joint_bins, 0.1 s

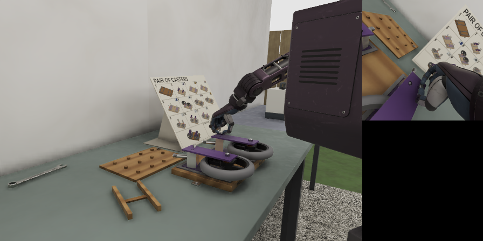R joints 104 35 -125 111 54 -37 64, 501 -49 75, -1 -1 -100, 83 56 -1, 4, tips 13 27 90, 17 49 92, 5 38 53, -9 34 48, -18 35 43. Torso joints 641. Base. Camera -223 436 307, 89 -41 -21, -41 -91 1

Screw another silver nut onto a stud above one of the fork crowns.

121 122 138 131 122 92 168 0 128 128 128 128 128 128 128 128 128 128 128 128 128 128 128 128 128 128 128
